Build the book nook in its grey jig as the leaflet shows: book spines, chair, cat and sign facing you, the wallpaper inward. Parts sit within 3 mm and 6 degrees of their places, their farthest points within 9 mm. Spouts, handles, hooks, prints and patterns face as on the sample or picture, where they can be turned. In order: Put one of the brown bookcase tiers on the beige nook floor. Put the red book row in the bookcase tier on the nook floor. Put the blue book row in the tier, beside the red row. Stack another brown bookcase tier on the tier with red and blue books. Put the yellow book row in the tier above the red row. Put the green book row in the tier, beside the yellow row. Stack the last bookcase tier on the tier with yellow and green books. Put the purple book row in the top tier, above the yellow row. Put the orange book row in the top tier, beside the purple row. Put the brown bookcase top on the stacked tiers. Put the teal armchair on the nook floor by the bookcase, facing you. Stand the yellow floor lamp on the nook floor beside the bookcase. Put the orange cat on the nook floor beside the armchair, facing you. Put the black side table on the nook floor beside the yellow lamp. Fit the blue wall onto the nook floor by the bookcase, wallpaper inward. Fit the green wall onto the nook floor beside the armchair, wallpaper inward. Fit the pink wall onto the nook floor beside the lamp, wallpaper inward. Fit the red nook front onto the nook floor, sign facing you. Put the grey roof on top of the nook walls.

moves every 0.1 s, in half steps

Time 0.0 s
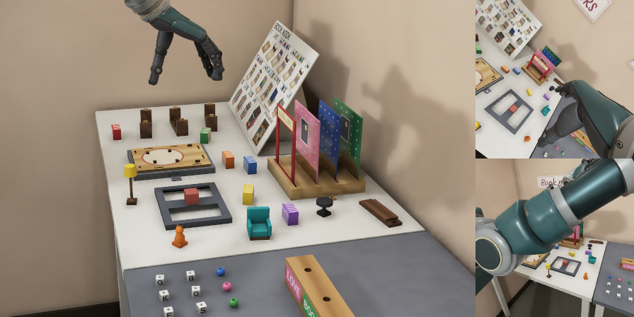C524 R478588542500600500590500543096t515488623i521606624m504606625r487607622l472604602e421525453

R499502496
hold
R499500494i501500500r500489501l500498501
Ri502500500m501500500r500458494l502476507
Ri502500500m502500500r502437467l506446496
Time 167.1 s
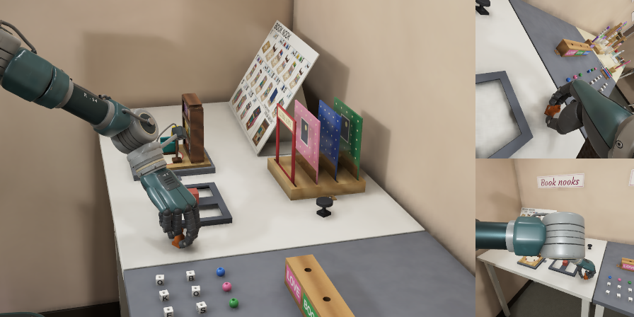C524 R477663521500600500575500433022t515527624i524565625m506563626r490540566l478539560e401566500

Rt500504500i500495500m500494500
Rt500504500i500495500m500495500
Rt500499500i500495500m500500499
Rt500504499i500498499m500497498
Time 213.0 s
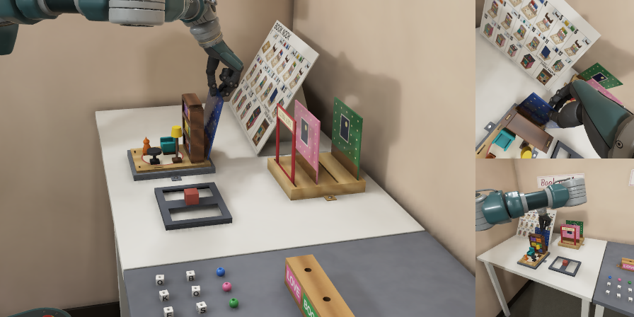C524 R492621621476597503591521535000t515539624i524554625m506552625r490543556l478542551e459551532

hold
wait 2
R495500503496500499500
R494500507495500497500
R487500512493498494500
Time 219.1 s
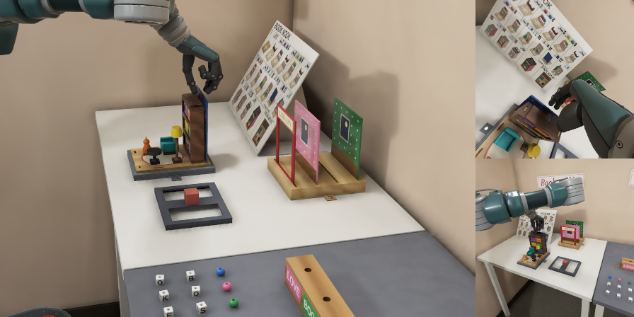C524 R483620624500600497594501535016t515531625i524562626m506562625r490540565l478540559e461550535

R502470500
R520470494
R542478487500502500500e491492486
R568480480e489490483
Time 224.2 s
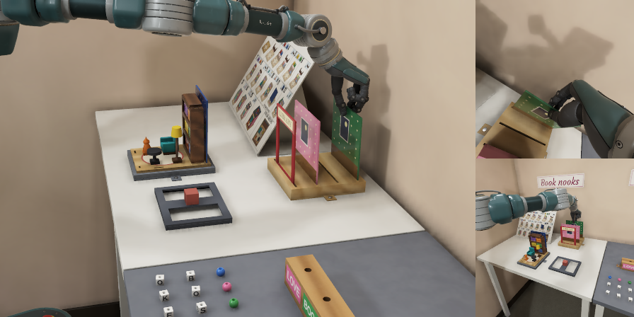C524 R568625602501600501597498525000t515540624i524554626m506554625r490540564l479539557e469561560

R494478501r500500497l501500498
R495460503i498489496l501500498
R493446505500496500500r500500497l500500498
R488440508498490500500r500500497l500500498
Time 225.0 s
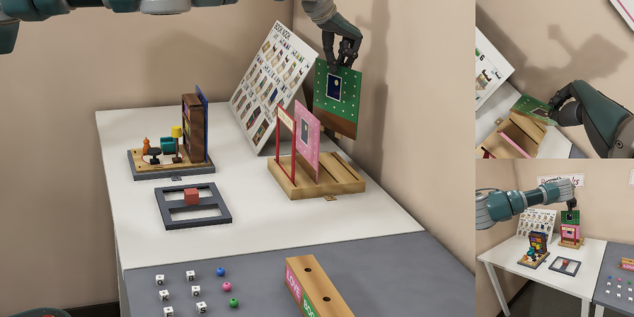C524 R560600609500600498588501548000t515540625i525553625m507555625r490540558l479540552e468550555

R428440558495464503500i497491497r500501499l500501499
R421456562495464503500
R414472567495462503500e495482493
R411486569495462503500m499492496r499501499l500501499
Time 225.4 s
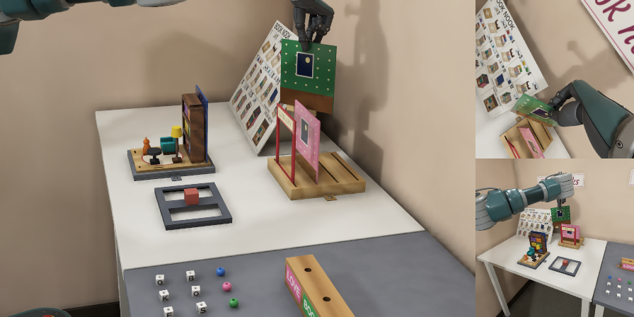C524 R543592623500600494571504570000t515540625i524553626m507555625r490541557l478541552e466545551

R408498566496464501500
R406508563496464501500
R405514559494464501500t503517493r500502499
R405518559494462501500e502498509
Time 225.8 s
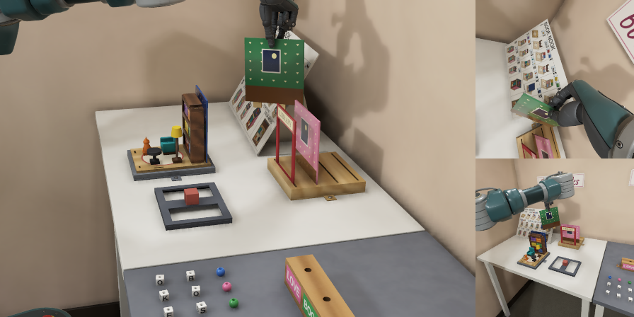C524 R523594636502599490549508587000t515540625i524553626m507555625r490543556l478542551e466545550

R402522554496462501500
R401524550496464501500
R399528541496464501500
R398528537496464499500
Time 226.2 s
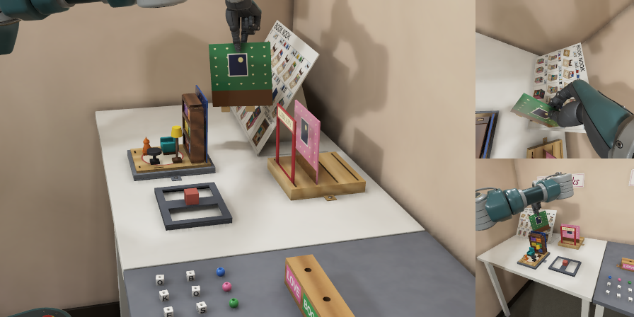C524 R502600646506599487524511596000t515540624i524553626m507555625r490543556l478542551e467546552

R395532530494464499500e503506507
R394532524494462499500e503506507
R393532513497462497500e502510502
R392534505497464497500e500508498
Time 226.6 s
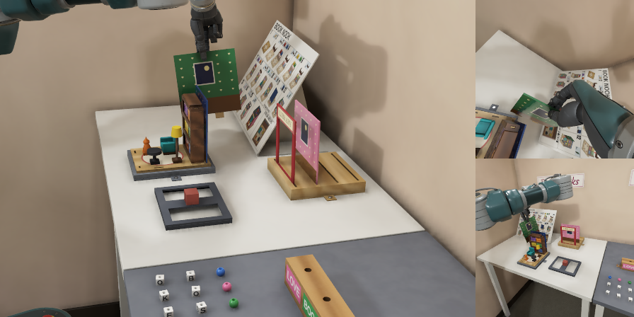C524 R480607650512598486496515599000t515540624i524553626m507555625r490543556l478542551e467547553

R392534497496464499500e500508498
R393534493496466499500
R399532484498476498500
R407528477498488500500
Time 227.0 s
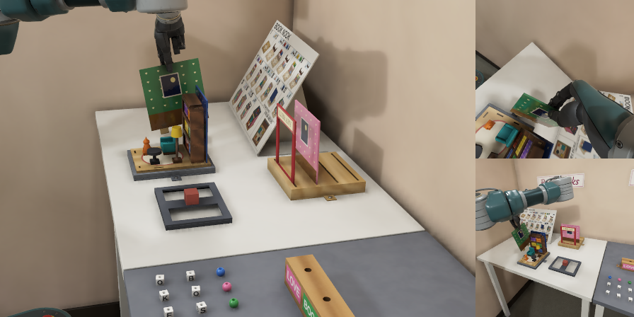C524 R458614648517598487476517596000t515540624i524553626m507555625r490543556l478542551e467549552

R426518474
R451510473
R479502475500500500500e492496472
R499496477
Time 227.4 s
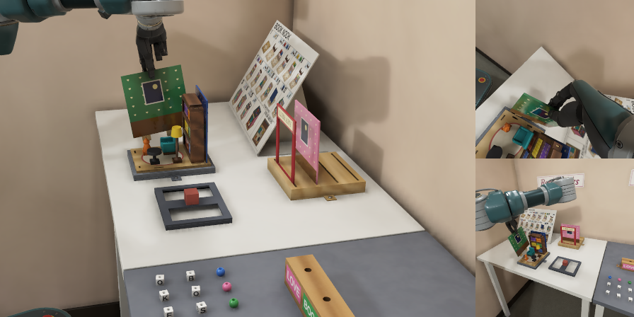C524 R450616642517598486475517595000t515540624i524553626m507555625r490543556l478542551e466550548

R505500487t504517494
R503508495
hold
hold
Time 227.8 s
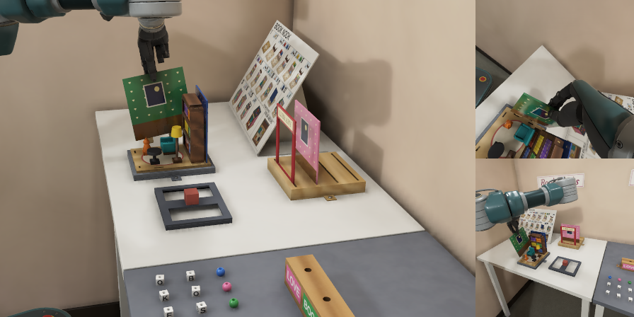C524 R451617640517598486475518595000t515540625i524553626m507555625r490543556l478542551e465550546

hold
hold
hold
hold
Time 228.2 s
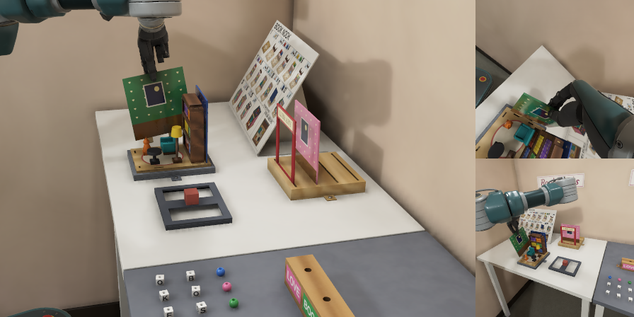C524 R451617640517598486475518595000t515540625i524553626m507555625r490543556l478542551e465550546

hold
hold
R498500502
hold
R498502500
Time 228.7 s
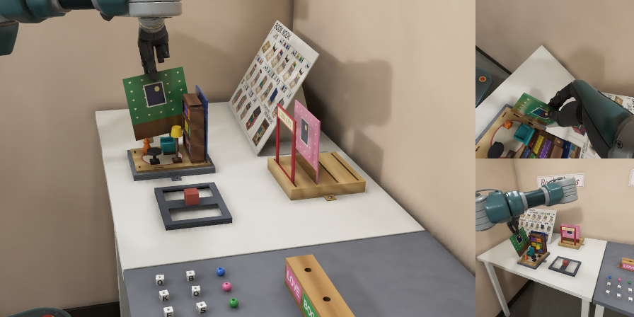C524 R451617640517598486475518595000t515540625i524553626m507555625r490543556l478542551e465550546

R498500500
hold
hold
hold
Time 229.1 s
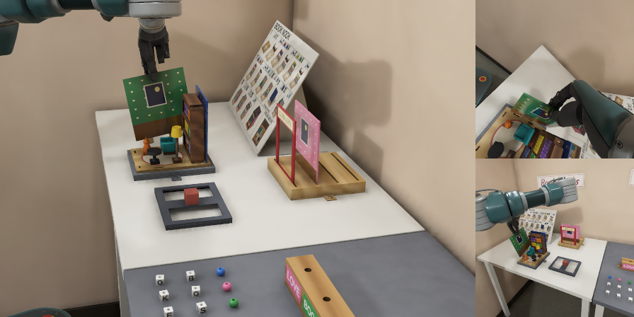C524 R452617640517598486475518595000t515540625i524553626m507555625r490543556l478542551e465550545

hold
hold
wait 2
R498500500500502500500
R498502498500504500500
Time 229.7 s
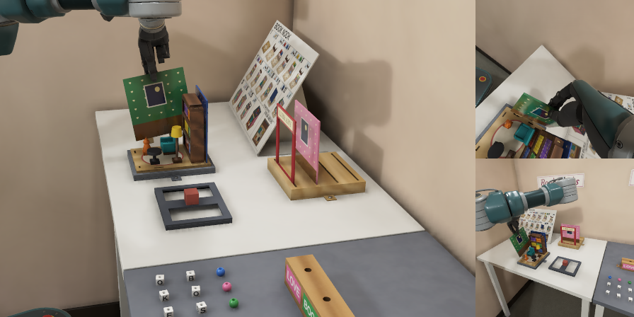C524 R452617640517598486476518595000t515540625i524553626m507555625r490543556l478542551e465550545

R497504495502506500500
R497506495502508500500
R499504496502508500500
R499504496500506500500
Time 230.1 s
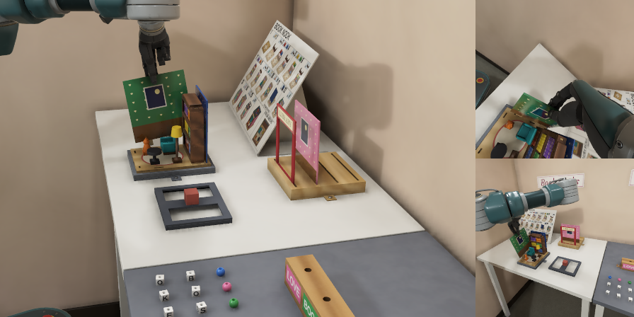C524 R452618639516598487480516597000t515540625i524553626m507555625r490543556l478542551e464551544

R498502498500504500500
hold
hold
hold
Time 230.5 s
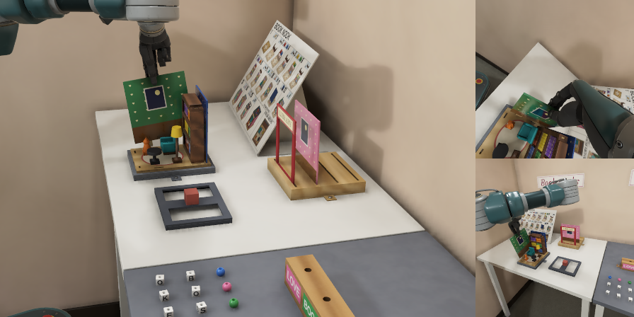C524 R452619639515598487482516597000t515540625i524553626m507555625r490543556l478542551e464552543

hold
hold
hold
R498502502
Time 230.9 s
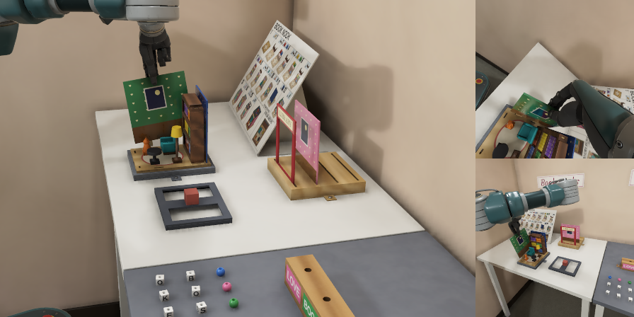C524 R452619639515598487482516597000t515540625i524553626m507555625r490543556l478542551e464552543

R498506502500502500500
R496506499
R496504499
hold
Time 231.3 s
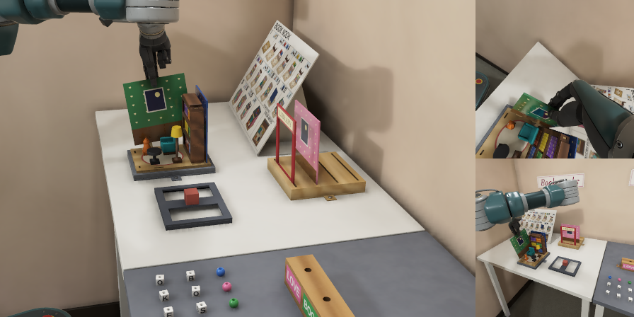C524 R452620638514598486483516597000t515540625i524553626m507555625r490543556l478542551e464552543

R494500501
R492498500
hold
R496500501
hold
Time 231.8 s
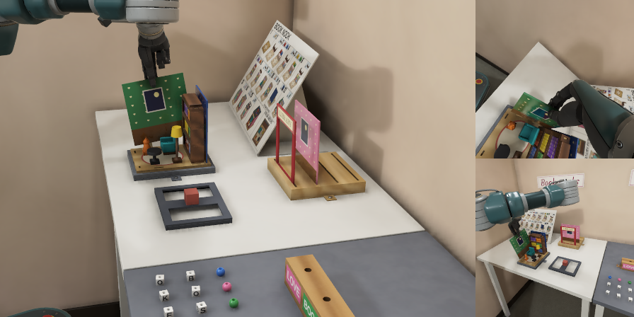C524 R451620639515598487483516597000t515540625i524553626m507555625r490543556l478542551e464552543

hold
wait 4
R500502500499498504500
R506502501500496508500
R513504499502498511500
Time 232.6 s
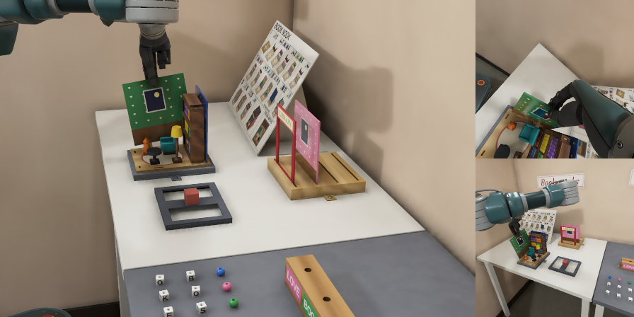C524 R452620639512598487481515597000t515540625i524553626m507554625r490543556l478542551e464553543

R519504496503500513500
R524504493505502515500
R523504489507502516500
R514502483512500511500
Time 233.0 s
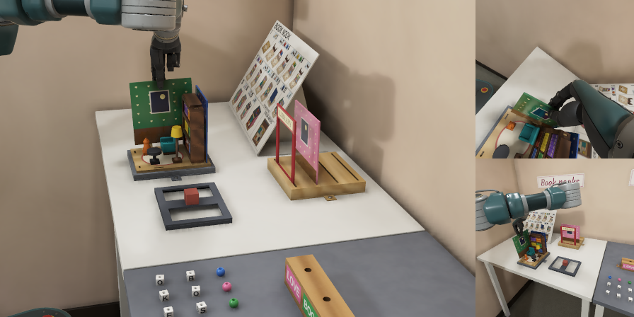C524 R457621637501600490481510598000t515540625i524553626m507554625r490543556l478542551e463555539

R505500479514500503500
R498498479513500499500
R496498483511500498500
R496500491
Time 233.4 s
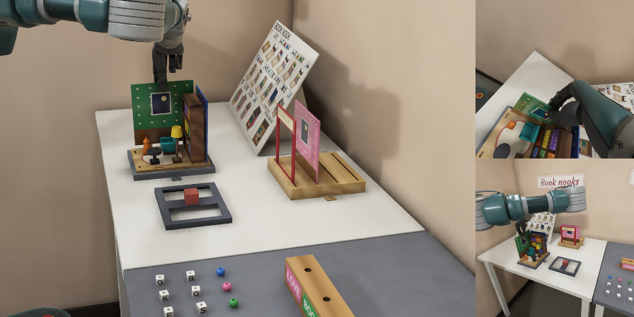C524 R458621633500600500480500598000t515540625i524553626m507554625r490543556l478542551e458557530

R498500498502500500500
R498500502
hold
hold
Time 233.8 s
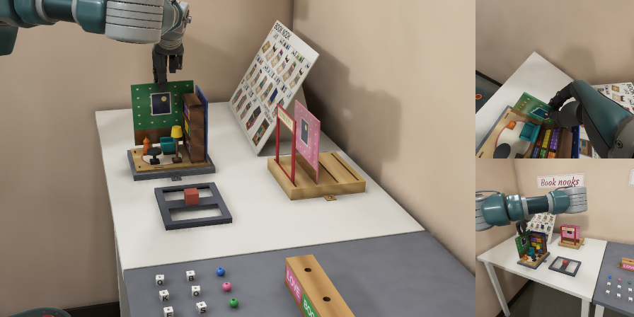C524 R458621633499600501480499598000t515540625i524553626m507554625r490543556l478542551e458558530

R498508502t505520492m498491496
R497514503500500502500t506527488i497487495m498488494
R500516502t506528487i497486494
R500516500500500502500e502502502
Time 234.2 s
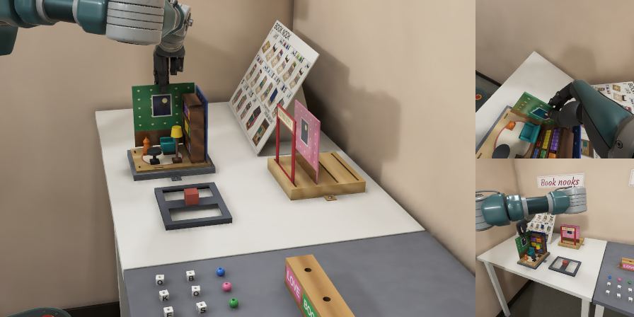C524 R458623633499600501480499598000t515540625i525553626m505554625r490543556l478542551e458558530

R500516500499500504500i495487494m500489494e502502502
R500518500e502502500
R498518500
R496516499
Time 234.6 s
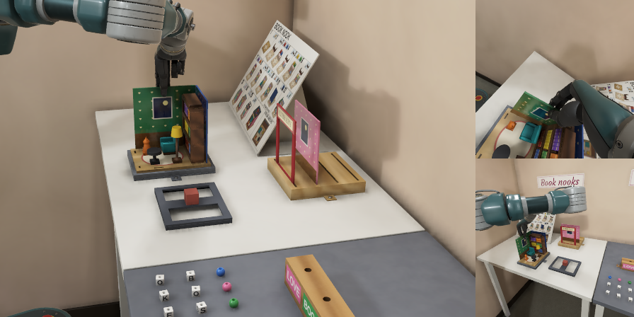C524 R459624633497600501480498598000t515541624i523553626m504554625r490543556l478542551e459558531

R498516498
R500516498
Ri497485494m501489495
hold
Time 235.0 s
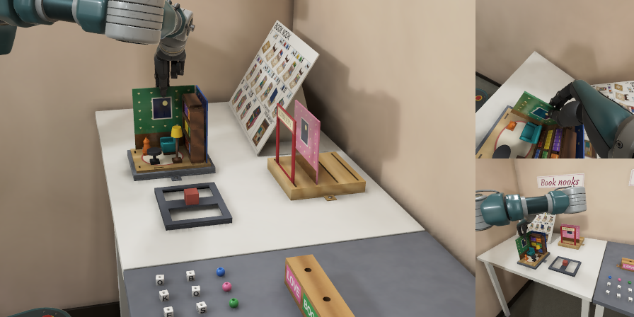C524 R459625633497600501480498598000t516541624i524553626m505555625r490543556l478542551e459558531

Rt505526488
hold
Rt504526488m499488494
hold
Rt503520492i497489496m499491496
R498508500t501507498i499496499m500497499
R498502500500500500500t500499500i500501500m501500500
R498502502t500499500i500501500m501501500
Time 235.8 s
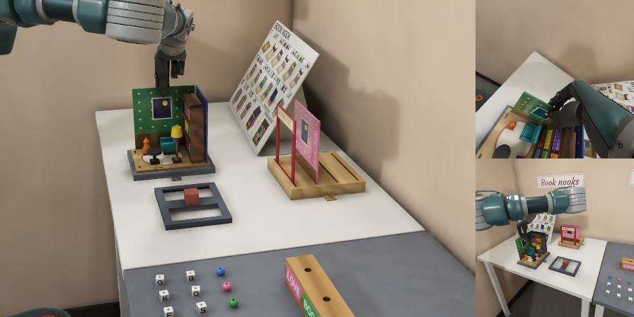C524 R459624633497600501480498598000t516540625i525554627m506555625r490543556l478542551e458558531

R496502501t500499500i500502500m500502500
Rt500499500i500503500m500503500
Rt500495500i500508500m500506500r500499501l500499501
Rt500493499i499508499m500507500r500499502
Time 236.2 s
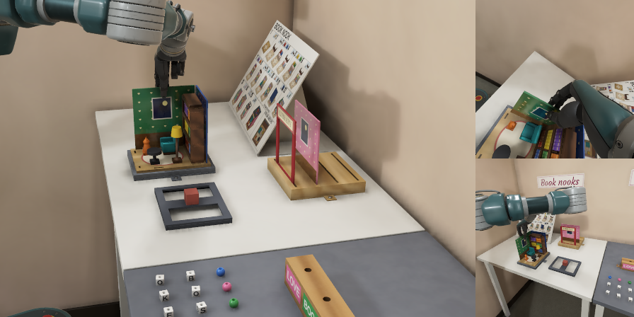C524 R459625633497600501480498598007t516537625i525558626m506559625r490543556l478542551e458558531

Ri499505499m500504500r500498506l500499504
R498498502t499497499m500501500r500499504l501497505
R498496502t499499500r500498506l501498506
R498480502r500499505
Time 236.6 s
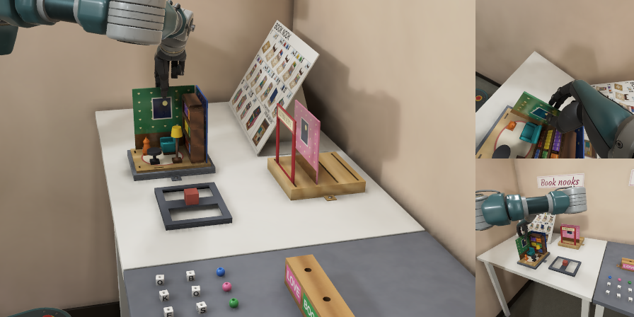C524 R459625633497600501480498598017t515531624i524563625m506563625r490541562l478539556e458558531

R498464500l500501503
R505458497500504498500r500500502l500500502
R514460493501512496500r500500501
R529462488499520494500
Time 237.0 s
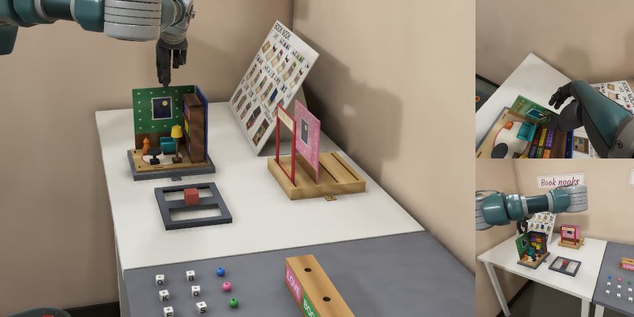C524 R460616632498600502484498599017t515531624i524563625m506563625r490540566l478539559e457556528

R545464481499528494500t500499500m500501500
R558466478500532492500
R563470475500534492500
R564476471498536491500
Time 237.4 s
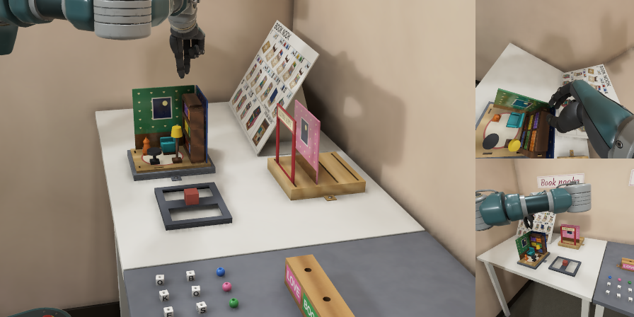C524 R473609627504600502507498600018t515530624i524563625m506563625r490540566l478539560e453554523

R566482471498536489500e487492485
R568490470496536489500e489492485
R568496470496536491500e493494492
R568502470496536491500
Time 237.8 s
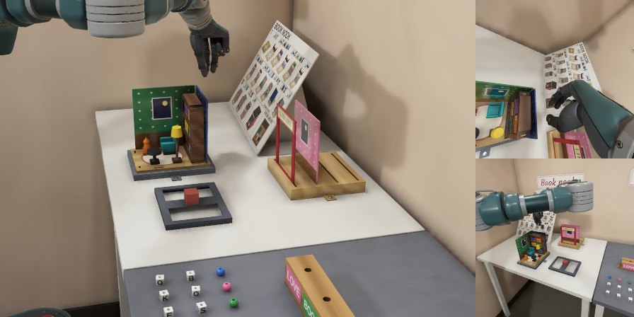C524 R486607621510599498531499595018t515530624i524563625m506563625r490540566l478539560e451553521

R568506470496534491500
R568510470495534493500
R568510470493536492500
R568508470494536490500
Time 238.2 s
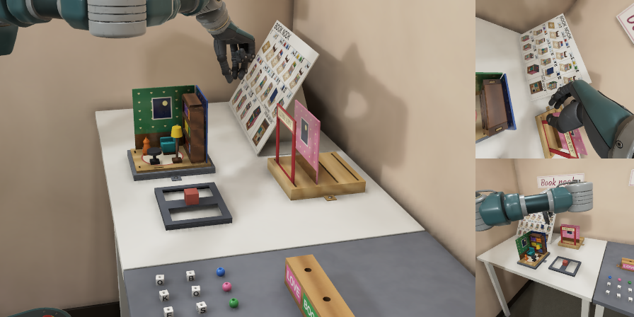C524 R504609613514599491558499582018t515530624i524563625m506563625r490540566l478539560e452553522

R568508472494534490500
R568508470493534492500
R568510470491536494500
R568508470491536494500
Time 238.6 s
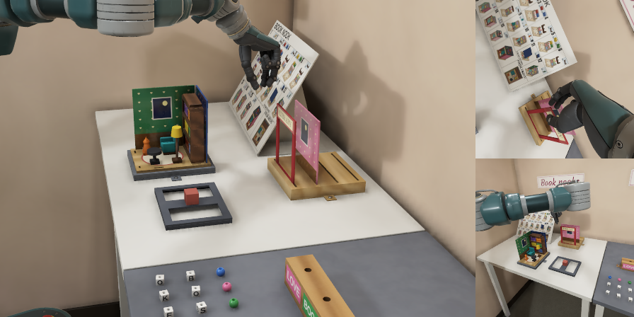C524 R520611606515597482577500564018t515530624i524563625m506563625r490540566l478539560e455553526

R568510470491536494500e521496533
R570510470491536494500e524496540
R570508472491534494500e525496544
R563508473491532496500
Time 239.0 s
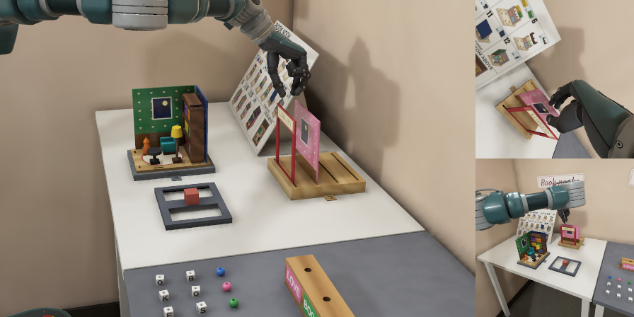C524 R536613599512595472591500541018t515530624i524563625m506563625r490540566l478539560e460553534

R555508475493528496500
R536510483495520497500
R521510490497512497500
hold
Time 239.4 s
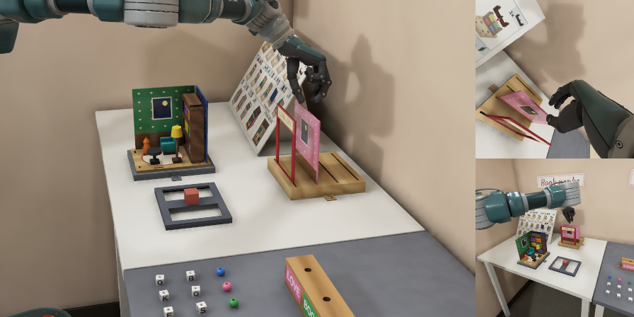C524 R545616595509594467597500526018t515530624i524563625m506564625r490540566l478539560e464553541

hold
R496498501
hold
hold
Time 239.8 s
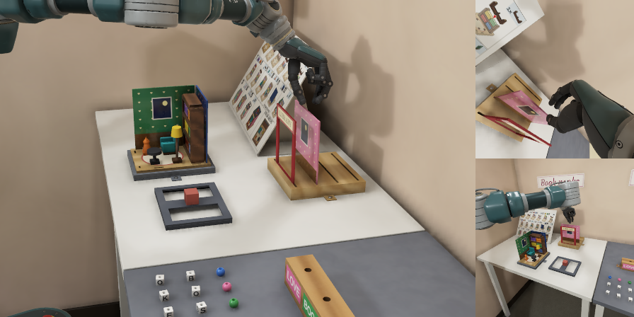C524 R545616595509594467597500526018t515530624i524563625m506564625r490540566l478539560e464554542

R493510503500500498500
R489522502501500496500
R490532500501500496500
R494534501
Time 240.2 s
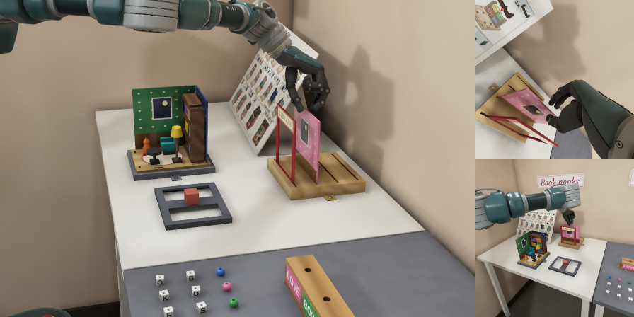C524 R544621595511594467597498525018t515530624i524563625m506564625r490540566l478539560e464555541

R496530501
R498520502
R496510501
hold
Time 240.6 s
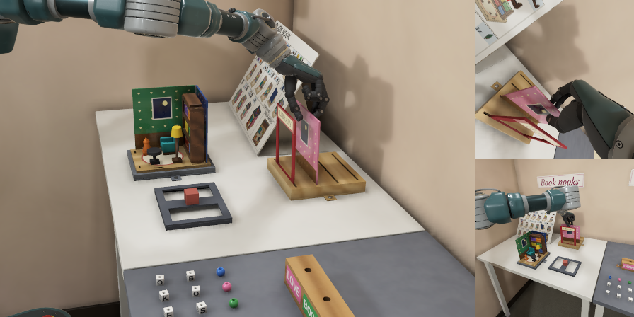C524 R544625595511594467597498526018t515530624i524563625m506564625r490540566l478539560e464558542

hold
R498498500t500502500i500497500m500498500
Rt500504500i500495500m500496500
Rt500504500i500495500m500496500
Rt500504500i500494500m500496500
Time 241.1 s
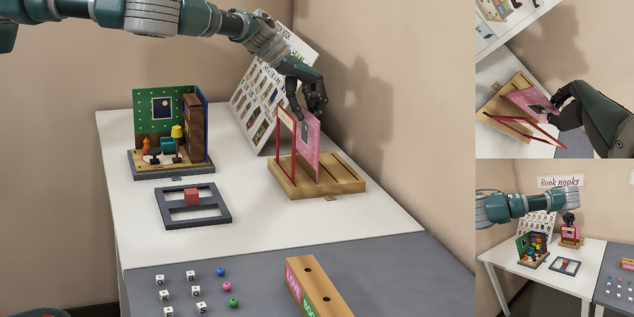C524 R544626595511594467597498525010t515534624i524558626m506560625r490540566l478539560e464558542

Rt500504500i500494500m500496500
Rt500504500i500494500m500496500
Rt500504500i500495499m500496500
Rt500499500i500499499m500495500
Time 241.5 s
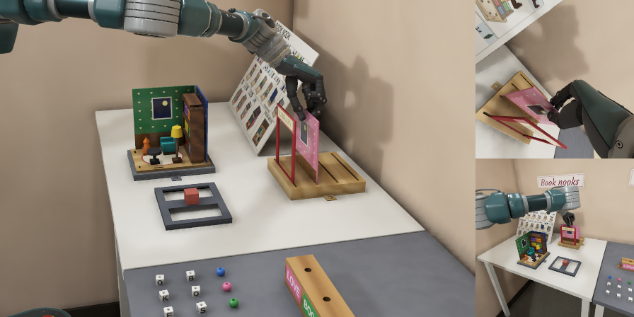C524 R544625595511594467597498525002t515537625i524553626m506555625r490540566l478539560e464558542

Rm500495500
Rt500504499i499497499m500500499
Rt501510497i498494498m500498498r500500499l501500498
Rt501516495i498491498m499496497r500500497
